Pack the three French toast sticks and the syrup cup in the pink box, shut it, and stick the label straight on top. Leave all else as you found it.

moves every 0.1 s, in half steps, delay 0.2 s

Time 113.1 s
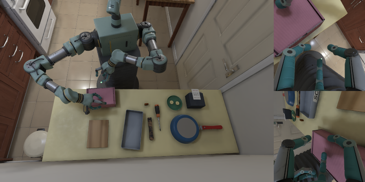C565 R461738332574567507434570525058t500466647i530517646m471532647e361698371 L460740381448582475415449509052t500534646i530483647m470483647e558677378

R494496573464474504500m499493500 L601484476
R497512562472478504500 L600486474
R499526546481484503500 L597490473
R500538526 L586492475e583494559
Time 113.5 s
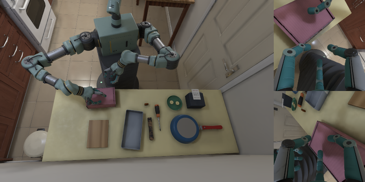C565 R460738344571570504430571496052t500466647i530517646m471518647e357698377 L479736376448582475415448509052t500534646i530483647m470483647e579676386

R500536512496496500500 L572494480e566496551
R499524503 L545494488
R499506503
R499478503 L504498502
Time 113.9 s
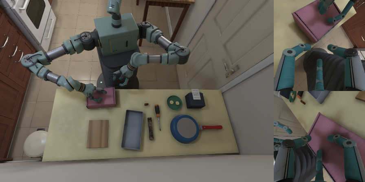C565 R460744347570571504430571490052t500466647i530517646m471517647e356699378 L492736372448582475415448509052t500534646i530483647m470483647e592675396

R497456502m500501500
R486438500
R474436500
R469444501
